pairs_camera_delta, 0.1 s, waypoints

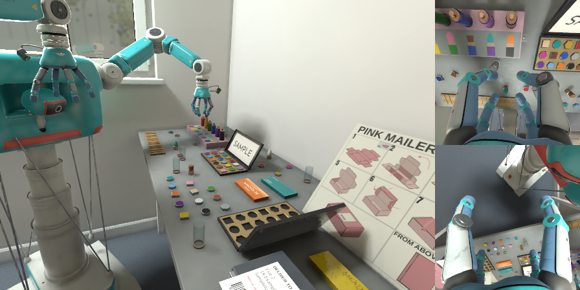R -434 -140 641, -4 94 33, 63 -23 74, 126, tips 0 -73 123, 72 0 123, 0 72 123, -72 0 123. L -77 -160 1114, -4 93 35, 94 16 -31, 46, tips 0 30 123, 30 0 123, 0 -30 123, -30 0 123. Base. Camera 402, 4 -94 -33

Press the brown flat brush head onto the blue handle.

R: position x=+0 y=+0 z=-1 | L: position x=-4 y=+35 z=-84 rotation rx=-0.8 ry=+9.0 rz=+3.3 grip=-1 thumb thumb_x=+0 thumb_y=+0 thumb_z=+0 index index_x=+1 index_y=+0 index_z=+0 middle middle_x=+0 middle_y=+0 middle_z=+0 ring ring_x=+0 ring_y=+0 ring_z=+0 | base forward=+0 left=+0 turn_left=+0.0
